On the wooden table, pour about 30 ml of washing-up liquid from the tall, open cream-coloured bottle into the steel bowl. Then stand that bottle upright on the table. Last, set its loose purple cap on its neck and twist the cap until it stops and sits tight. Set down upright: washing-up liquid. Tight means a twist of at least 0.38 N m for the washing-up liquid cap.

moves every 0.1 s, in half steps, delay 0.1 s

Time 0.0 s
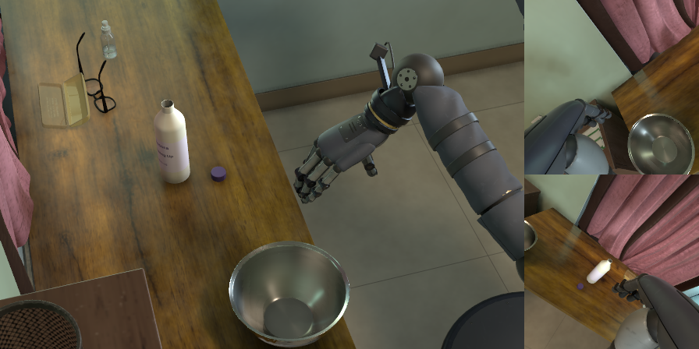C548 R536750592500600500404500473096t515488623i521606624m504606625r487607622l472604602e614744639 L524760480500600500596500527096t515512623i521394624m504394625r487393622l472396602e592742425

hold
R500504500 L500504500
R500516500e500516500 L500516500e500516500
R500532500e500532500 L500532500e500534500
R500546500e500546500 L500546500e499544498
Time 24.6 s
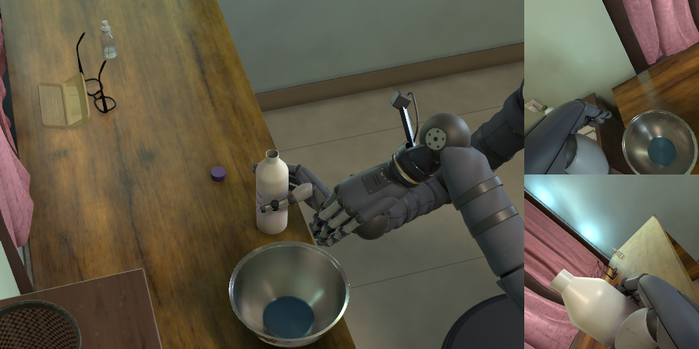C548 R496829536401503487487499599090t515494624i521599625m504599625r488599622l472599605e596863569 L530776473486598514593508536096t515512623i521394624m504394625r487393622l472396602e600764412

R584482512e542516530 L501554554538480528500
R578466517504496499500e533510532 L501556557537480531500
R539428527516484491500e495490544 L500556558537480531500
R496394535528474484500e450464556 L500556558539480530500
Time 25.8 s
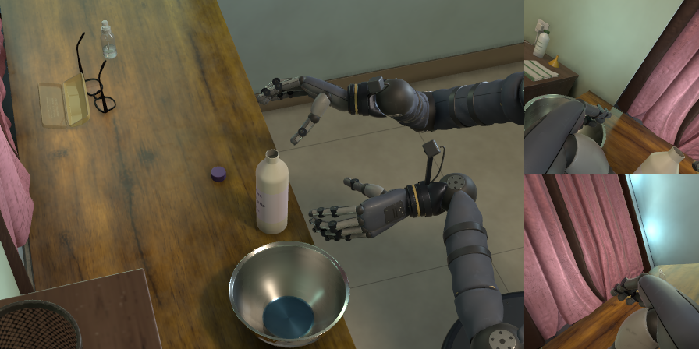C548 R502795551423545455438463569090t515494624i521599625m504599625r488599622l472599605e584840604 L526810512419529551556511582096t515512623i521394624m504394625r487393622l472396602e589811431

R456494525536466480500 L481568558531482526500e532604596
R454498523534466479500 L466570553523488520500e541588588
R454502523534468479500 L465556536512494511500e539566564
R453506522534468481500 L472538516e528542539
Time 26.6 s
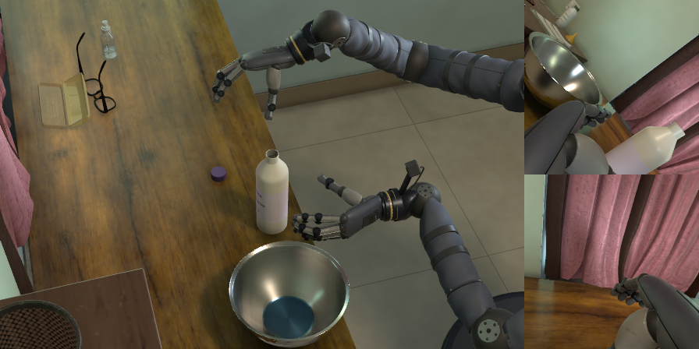C548 R484797561466586462406466507090t515494624i521599625m504599625r488599622l472599605e575815613 L518829527410500543543500590096t515512623i521394624m504394625r487393622l472396602e599840457

R455558518536466480500
R456576516536466480500
R458596515533470483500 L500500500
R464610513530472485500
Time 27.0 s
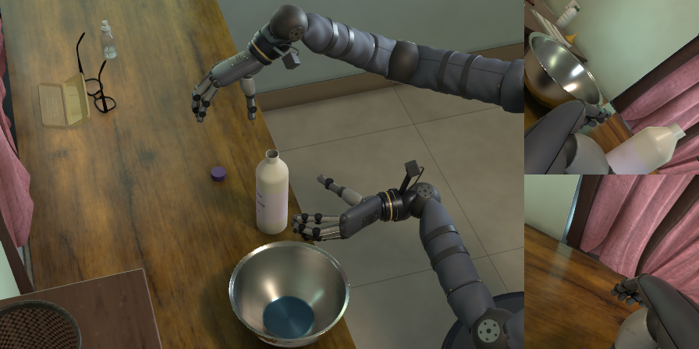C548 R475810565488597481404484475090t515494624i521599625m504599625r488599622l472599605e567809605 L518829527410500543543500590096t515512623i521394624m504394625r487393622l472396602e599840457

R471614512525478489500
R479602510519484492500
R490578506512492495500
R498552501
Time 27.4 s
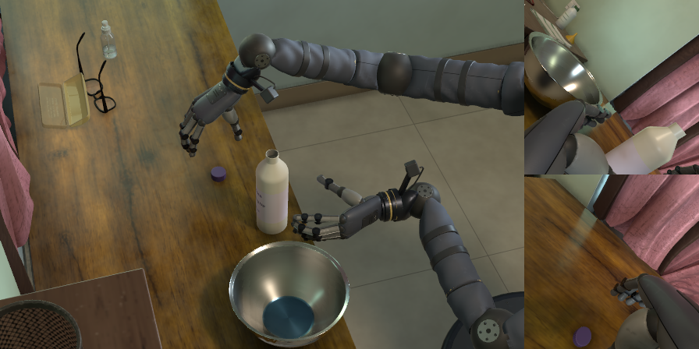C548 R469833568500600498409499458090t515494624i521599625m504599625r488599622l472599605e563810597 L518829527410500543543500590096t515512623i521394624m504394625r487393622l472396602e599840457

R502524499
hold
R500498500
hold
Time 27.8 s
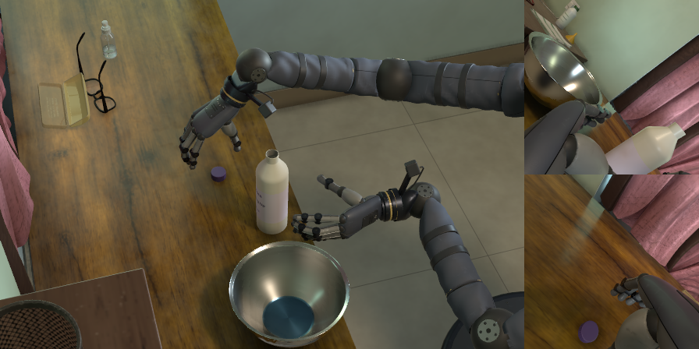C548 R468841569500600500410500457090t515494624i521599625m504599625r488599622l472599605e564813596 L518829527410500543543500590096t515512623i521394624m504394625r487393622l472396602e599840457

Rl501498501
Rt500499500i501501500r500499500
Rt500498500i501503500m501502500r500481498l501492503
Rt500495499i502505499m501505500r501452482l503466502
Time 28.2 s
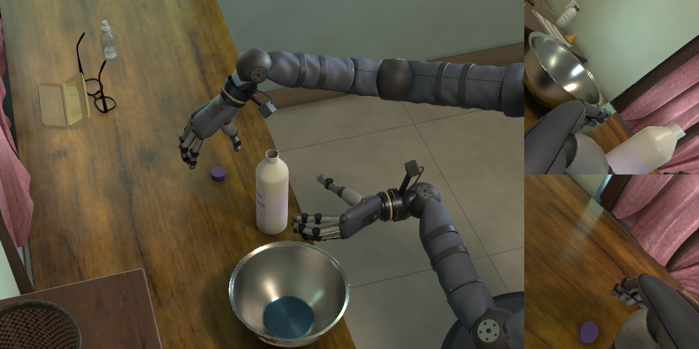C548 R468840569500600500410500457091t515494624i521600625m504599625r488599622l473598606e564813597 L518829527410500543543500590096t515512623i521394624m504394625r487393622l472396602e599840457

Rt500495499i502505499m502506500r502444458l506444482
Rm502505500r502463451l506450457
Rm501503500r501486465l503475454
Rl501496473
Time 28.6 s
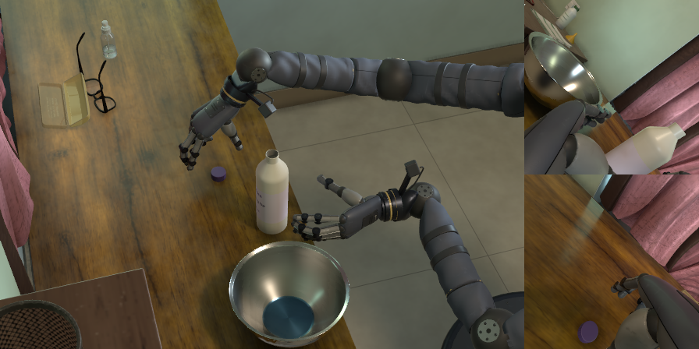C548 R468840569500600500410500457096t515489623i523605624m506606625r489541577l478538579e564813597 L518829527410500543543500590096t515512623i521394624m504394625r487393622l472396602e599840457

Rr500500497
Rr501500498l500500498
Rr501500498
Rr500500498
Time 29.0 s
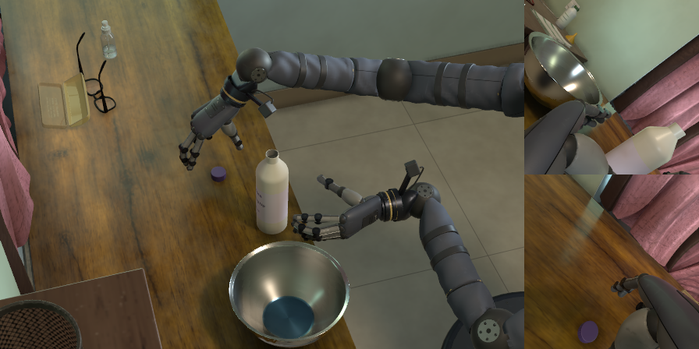C548 R468840569500600500410500457096t515488623i523606624m506606625r490540570l479539563e564813597 L518829527410500543543500590096t515512623i521394624m504394625r487393622l472396602e599840457

R503504500t500510501i500490501m500494500r500500497l500500498 L496500501500502500500t500496501i500505501m500505500r500505500l500503502
R506518500t500516501i500484501m500488500 L480500507500508500500e500500500
R506532500t500515501m500488500 L461500513500516500500i500506501m500505500r500505500l500503502e500500500
R506538500t500512500i500488500m500488500 L443502520500522500500t500493500i500506500m500505500r500505500l500504502e500498503
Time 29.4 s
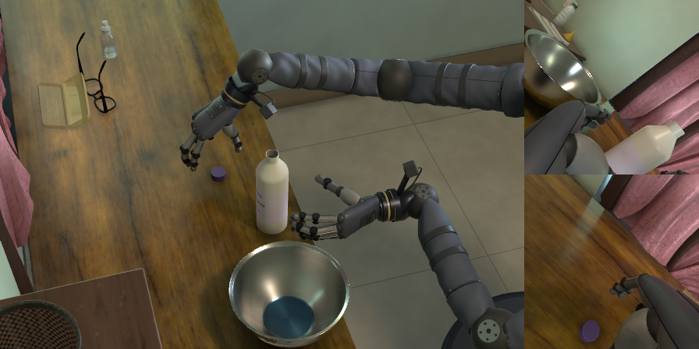C548 R469842569500600500410500457087t515497624i523596625m506601625r490540567l478539560e564814597 L516829528411500545545500589096t515509624i521399625m504397625r488397622l472398603e599840457

R506534500t500513500i500488500m500488500 L434502522500526500500t500494500m500505500r500505500e497496505
R504528502t500514500i500488500m500488500 L444502524500526500500t500494500i500504500m500505500r500505500l500503502e498496507
R501522502t500513500i500488500m500488500 L457500524500524500500t500495500i500505500m500505500r500505500e498496507
R500520500t500510500i500488500m500488500 L467500523500522500500t500494500i500505500m500505500r500505500l500502501e497494508
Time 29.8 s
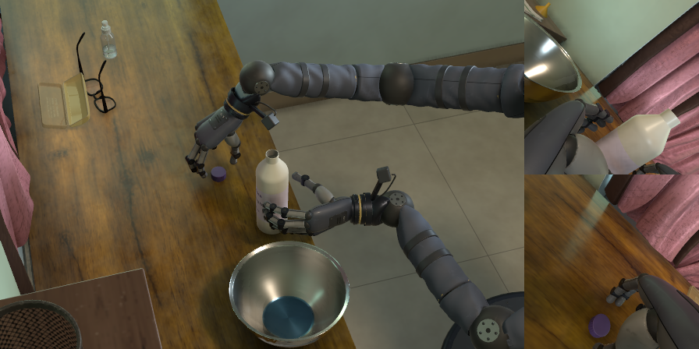C548 R470849569500600500410500457055t515513624i523581625m506585625r490540566l478539560e566818598 L504830533420500560560500580083t515502624i521405625m504403625r488403622l472402605e598839458

R502520499t500509500i500488500m500488500 L471502522500520500500t500494500i500505500m500505500r500505500l501505502e498494510
R502518499t500509500i500488500m500488500 L476502518500518500500t500494500i500505500m500505500r500505500l500505502e499496511
R500514500t500510500i500495500m500488500 L482502516500514500500t500494500i500505500m500505500r500505500l500505502e498496510
Rt500501500i500499500m500497500 Lt500495500i500505500m500505500r500505500l500505501e497498505
